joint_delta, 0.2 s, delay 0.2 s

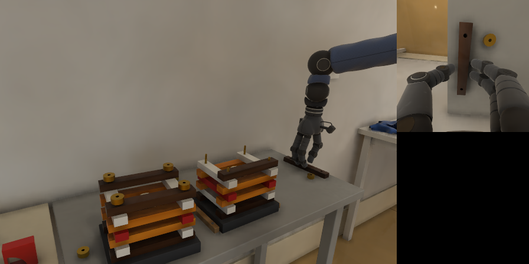R joints 115 78 -129 107 -74 0 42, 598 -636 39, 1 0 -100, 26 97 0, 33, tips 0 -28 177, 15 27 178, -15 27 178. Torso joints 632. Base. Camera 261 379 456, 63 -72 -31, -75 -66 2

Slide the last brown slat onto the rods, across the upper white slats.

R483497498496519494498475t500508499i500492499m500492499 B500500500
